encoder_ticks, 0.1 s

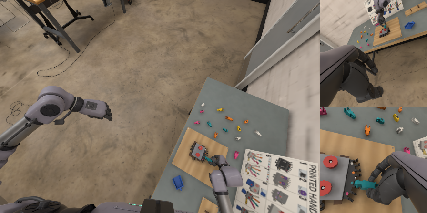R joints -43 17 126 -1 -68 65, 198 -340 41, -14 31 -94, 63 -71 -33, 4, tips 15 34 124, 22 60 125, 5 45 63, -12 43 56, -28 41 50. L joints -2 74 132 103 -73 -46, 350 310 299, 0 0 -100, -8 100 0, 19, tips 15 -23 124, 23 -70 125, 5 -43 74, -11 -40 66, -27 -38 59. Torso joints 604. Base. Camera 218 6 843, 39 4 -92, 11 -99 0
1557,2240,3482,2034,1270,2785,4,15,34,124,22,60,125,5,45,63,-12,43,56,-28,41,50,2022,2890,3552,3217,1221,1520,19,15,-23,124,23,-70,125,5,-43,74,-11,-40,66,-27,-38,59,604,0,0,2048

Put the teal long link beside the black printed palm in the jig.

1557,2232,3476,2020,1283,2784,0,18,47,120,21,48,120,5,45,63,-12,43,56,-28,41,50,2021,2891,3552,3218,1223,1520,19,15,-22,124,22,-70,125,5,-43,74,-11,-40,66,-27,-38,59,604,0,0,2048
